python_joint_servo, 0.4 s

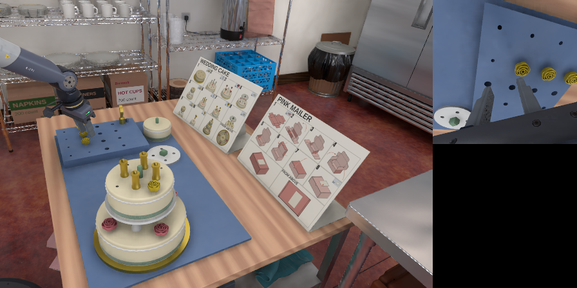R joints -27 34 91 2 39 -5, 515 243 887, 23 13 -96, -51 86 0, 38. Torso joints 450. Base. Camera 410 -829 1502, 44 72 -53, 88 -47 9
arm.servo_j([-0.471, 0.589, 1.585, 0.033, 0.682, -0.092])
arm.gripper.move(0.038)
torso.move(0.450)
base.move(0.000, 0.000, 0.000)

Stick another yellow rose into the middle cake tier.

arm.servo_j([-0.550, 0.708, 1.568, 0.004, 0.581, -0.011])
